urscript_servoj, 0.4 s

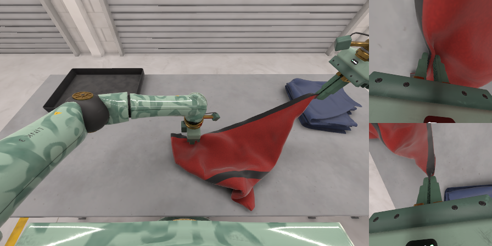R joints 83 70 -64 89 139 -123 -29, 471 -426 1050, -1 21 -98, 100 2 -1, 3. L joints 77 3 -99 74 101 -91 12, 444 -33 813, -4 0 -100, -100 0 4, 14. Torso joints 336. Base. Head 0 54. Camera 139 0 1362, 58 0 -81, 0 -100 0
servoj([1.4445, 1.2137, -1.1202, 1.5448, 2.4282, -2.1505, -0.5006]) # right
rq_move(249) # right
servoj([1.3357, 0.0458, -1.7286, 1.2939, 1.7700, -1.5818, 0.2053]) # left
rq_move(223) # left
set_torso([0.336])
set_base([0.000, 0.000, 0.0000])
set_head([-0.0009, 0.9480])

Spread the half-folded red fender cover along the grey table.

servoj([1.4454, 1.2131, -1.1203, 1.5435, 2.4288, -2.1514, -0.4995]) # right
rq_move(255) # right
servoj([1.3290, 0.0520, -1.7326, 1.3089, 1.7665, -1.5779, 0.2135]) # left
rq_move(243) # left
set_base([0.000, 0.000, -0.0001])
set_head([0.0011, 0.9480])
